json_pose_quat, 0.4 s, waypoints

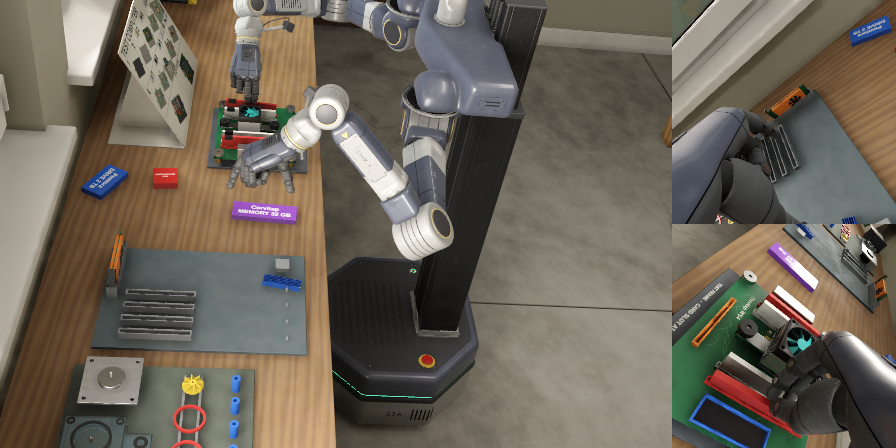R 464 -171 83, 0 0 -100, -1 100 0, 0, tips 15 42 124, 24 51 125, 6 49 124, -10 42 60, -21 40 54. L 431 396 251, 1 1 -100, -100 0 -1, 72, tips 15 13 123, 15 -106 123, 6 -43 74, -10 -40 66, -21 -39 59. Base. Camera 446 1673 1293, -10 -74 -66, -99 4 11
{"right": {"position": [0.464, -0.171, 0.083], "rotation": [0.001, -0.004, 1.000, 0.002], "gripper": 0.000, "thumb": [0.015, 0.042, 0.124], "index": [0.024, 0.051, 0.125], "middle": [0.006, 0.049, 0.124], "ring": [-0.010, 0.042, 0.060], "little": [-0.021, 0.040, 0.054]}, "left": {"position": [0.431, 0.396, 0.251], "rotation": [0.004, -0.708, 0.706, 0.000], "gripper": 0.072, "thumb": [0.015, 0.013, 0.123], "index": [0.015, -0.106, 0.123], "middle": [0.006, -0.043, 0.074], "ring": [-0.010, -0.040, 0.066], "little": [-0.021, -0.039, 0.059]}, "base": [0.000, 0.000, 0.000]}

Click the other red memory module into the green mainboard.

{"right": {"position": [0.464, -0.170, 0.071], "rotation": [-0.001, -0.004, 1.000, 0.001], "thumb": [0.016, 0.052, 0.121], "index": [0.023, 0.047, 0.124], "middle": [0.006, 0.048, 0.123], "little": [-0.021, 0.040, 0.055]}, "left": {"position": [0.431, 0.397, 0.251], "gripper": 0.073, "thumb": [0.015, 0.012, 0.123], "index": [0.015, -0.106, 0.124], "middle": [0.006, -0.043, 0.073], "ring": [-0.010, -0.040, 0.065]}}
